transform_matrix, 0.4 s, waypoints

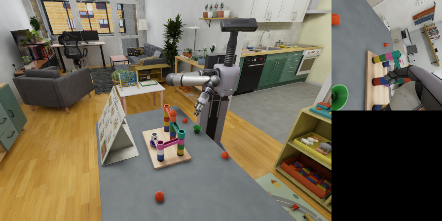R 397 -304 164, -9 -32 -94, 83 -55 10, 68, tips 13 -1 104, 20 79 106, 5 80 105, -9 34 55. Base. Camera 1197 -569 636, -87 7 -49, 9 100 0
matrix: 0.549 0.830 -0.093 0.397 0.774 -0.548 -0.317 -0.304 -0.314 0.102 -0.944 0.164; gripper: 0.068; thumb: 0.013 -0.001 0.104; index: 0.020 0.079 0.106; middle: 0.005 0.080 0.105; ring: -0.009 0.034 0.055
base: 0.000 0.000 0.000

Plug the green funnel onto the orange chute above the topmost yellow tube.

matrix: 0.547 0.832 -0.091 0.394 0.774 -0.544 -0.325 -0.297 -0.320 0.107 -0.941 0.023; index: 0.020 0.079 0.105; ring: -0.009 0.034 0.056
